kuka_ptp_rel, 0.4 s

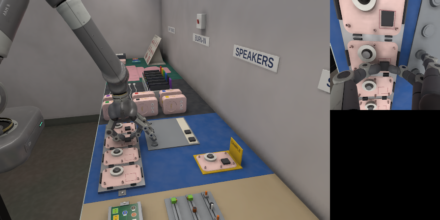R joints -48 29 -29 130 22 28 -7, 453 150 829, 7 -1 -100, 100 -6 7, 18, tips 0 -23 158, 30 103 172, 0 18 160, -30 104 172. Torso joints 730. Base. Camera 419 -644 1307, 22 89 -41, 97 -25 -2

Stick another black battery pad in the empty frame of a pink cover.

PTP_REL {A1 2.01, A2 1.20, A3 2.12, A4 0.08, A5 2.25, A6 -2.16, A7 -1.18}
GRIP(3.5)
SET_index({index_x 0.0, index_y 3.3, index_z -2.4})
SET_ring({ring_x 0.0, ring_y 4.5, ring_z -2.7})
